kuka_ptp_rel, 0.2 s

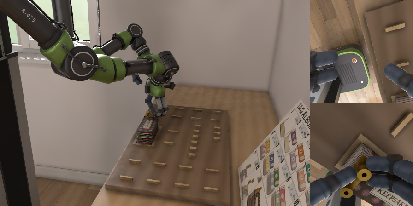R joints -50 34 52 39 -84 92, 411 271 79, 1 -1 -100, 70 -71 2, 11, tips 0 -14 129, 12 14 130, -12 14 130. L joints 59 -6 116 40 -99 110, 319 483 131, 0 0 -100, 93 -36 0, 53, tips 0 36 133, 12 -35 134, -12 -35 134. Torso joints 732. Base. Camera 638 -836 583, -19 91 -37, 98 21 1

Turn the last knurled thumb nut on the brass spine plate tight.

R: PTP_REL {A1 -0.09, A2 -1.36, A3 2.46, A4 0.00, A5 1.71, A6 3.47}
R: GRIP(4.7)
R: SET_index({index_x 0.0, index_y -1.5, index_z 0.1})
R: SET_middle({middle_x 0.0, middle_y 1.0, middle_z 0.1})
L: PTP_REL {A1 0.01, A2 -0.07, A3 0.13, A4 0.01, A5 -0.03, A6 0.01}
